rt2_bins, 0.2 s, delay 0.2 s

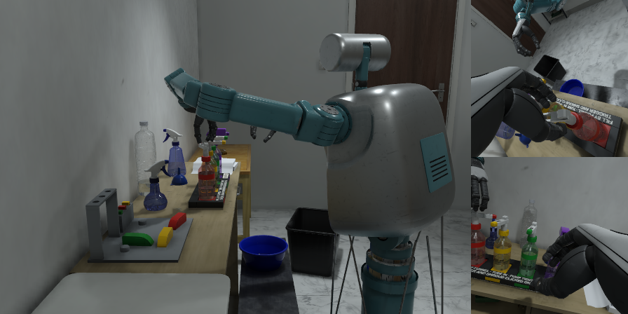R 578 -28 950, -4 64 -77, 81 47 35, 32, tips 15 24 124, 21 70 125, 4 71 125. L 545 297 991, 0 1 -100, -14 99 1, 38, tips 15 -20 125, 24 -74 125, 6 -73 125. Base. Camera -521 1212 1225, 69 -69 -21, -71 -71 -2

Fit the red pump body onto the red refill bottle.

0 128 128 128 128 128 128 171 128 128 128 128 128 128 128 128 128 127 128 128 127 129 202 153 128 128 128 128 128 128 128 128 128 128 128 128
